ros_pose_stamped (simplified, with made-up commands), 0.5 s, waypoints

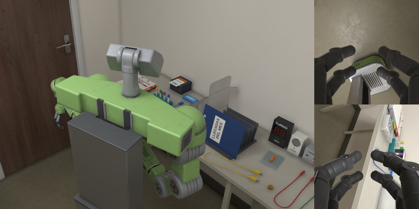R 437 275 96, 73 46 -49, 48 16 86, 12, tips 18 -14 146, 18 14 147, -18 14 146, -18 -14 146. L 232 620 108, 0 0 -100, 90 -44 0, 33, tips 18 25 147, 18 -25 147, -18 -25 147, -18 25 147. Base. Camera -707 -567 1198, 71 44 -55, 54 -84 2
right_pose: {position: {x: 0.4373, y: 0.2753, z: 0.0965}, orientation: {x: 0.464, y: 0.730, z: 0.455, w: 0.215}}
right_gripper: {position: 0.0121}
right_thumb: {thumb_x: 0.0184, thumb_y: -0.0138, thumb_z: 0.1461}
right_index: {index_x: 0.0184, index_y: 0.0143, index_z: 0.1467}
right_middle: {middle_x: -0.0184, middle_y: 0.0140, middle_z: 0.1464}
right_ring: {ring_x: -0.0184, ring_y: -0.0138, ring_z: 0.1460}
left_pose: {position: {x: 0.2320, y: 0.6205, z: 0.1077}, orientation: {x: -0.849, y: -0.529, z: -0.001, w: 0.001}}
left_gripper: {position: 0.0334}
left_thumb: {thumb_x: 0.0184, thumb_y: 0.0248, thumb_z: 0.1469}
left_index: {index_x: 0.0184, index_y: -0.0247, index_z: 0.1465}
left_middle: {middle_x: -0.0184, middle_y: -0.0247, middle_z: 0.1465}
left_ring: {ring_x: -0.0184, ring_y: 0.0247, ring_z: 0.1465}
base: {forward: 0.0000, left: 0.0000, turn_left: 0.000}

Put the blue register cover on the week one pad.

right_pose: {position: {x: 0.4395, y: 0.2777, z: 0.0946}, orientation: {x: 0.464, y: 0.730, z: 0.454, w: 0.214}}
right_gripper: {position: 0.0117}
right_thumb: {thumb_x: 0.0183, thumb_y: -0.0137, thumb_z: 0.1462}
right_index: {index_x: 0.0184, index_y: 0.0136, index_z: 0.1466}
right_middle: {middle_x: -0.0184, middle_y: 0.0144, middle_z: 0.1470}
right_ring: {ring_x: -0.0184, ring_y: -0.0137, ring_z: 0.1460}
left_pose: {position: {x: 0.2342, y: 0.6229, z: 0.1053}, orientation: {x: -0.849, y: -0.529, z: 0.001, w: 0.000}}
left_gripper: {position: 0.0335}
left_thumb: {thumb_x: 0.0184, thumb_y: 0.0247, thumb_z: 0.1470}
left_index: {index_x: 0.0184, index_y: -0.0253, index_z: 0.1470}
left_middle: {middle_x: -0.0184, middle_y: -0.0253, middle_z: 0.1470}
left_ring: {ring_x: -0.0184, ring_y: 0.0253, ring_z: 0.1470}
base: {forward: -0.0090, left: -0.0098, turn_left: 0.000}
